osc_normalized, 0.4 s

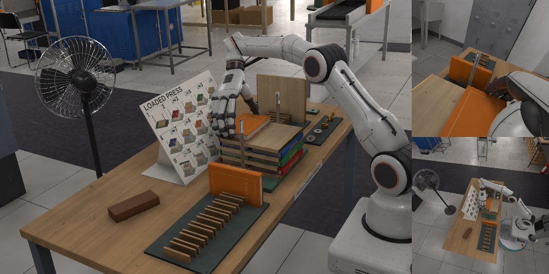R 595 -117 144, -30 4 -95, -2 100 4, 136, tips 22 -29 168, 30 162 170, 5 162 171, -18 162 165, -40 152 143. Base. Camera -136 1120 762, 53 -74 -41, -83 -56 -8

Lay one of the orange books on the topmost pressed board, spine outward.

[0.003, -0.002, -0.023, 0.000, 0.000, 0.000, -1.00, 0.011, -0.139, -0.028, 0.003, 0.104, -0.026, -0.002, 0.060, -0.008, -0.007, 0.025, -0.006, 0.000, 0.000, 0.000, 0.000, 0.000, 0.000]
